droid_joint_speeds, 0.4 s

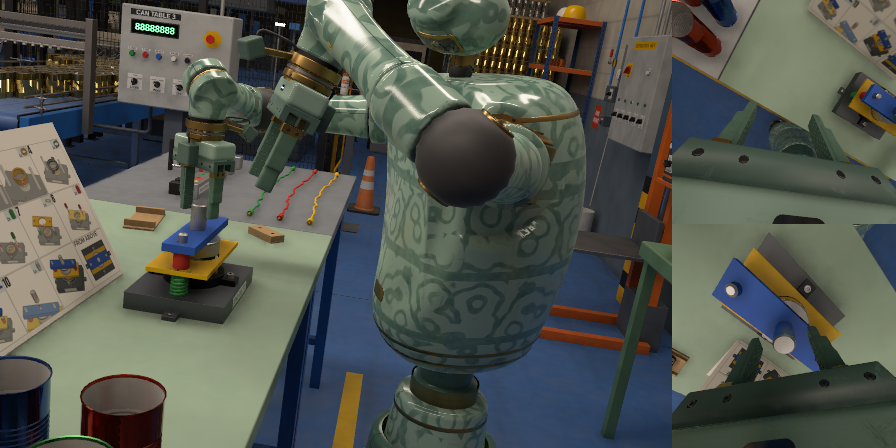R joints 91 23 -76 98 -140 128 168, 475 -78 163, 0 0 -100, -64 77 0, 62. L joints 107 62 -66 131 -133 134 22, 398 262 299, 34 2 -94, 6 -100 0, 70. Torso joints 322. Base. Camera 466 1118 470, -19 -95 -25, -98 16 13

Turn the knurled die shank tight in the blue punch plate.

[0.22, 0.16, 0.02, 0.26, 0.10, 0.09, -0.22, 0.42, 0.00, 0.00, 0.00, 0.00, 0.00, 0.00, 0.00, 0.37, 0.000, 0.000, 0.000, 0.000]
